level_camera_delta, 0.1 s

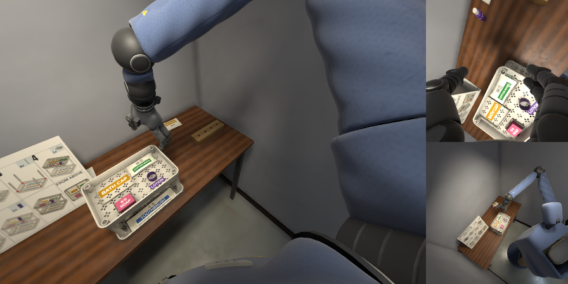R -263 461 472, -25 94 23, 87 32 -37, 121, tips 0 -72 177, 15 71 178, -15 71 178. Base. Head -15 47. Camera 709, 0 73 68, 100 0 0

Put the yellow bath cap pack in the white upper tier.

R505509552495534508501t500500500i500500500m500500500 B500500500 E501500
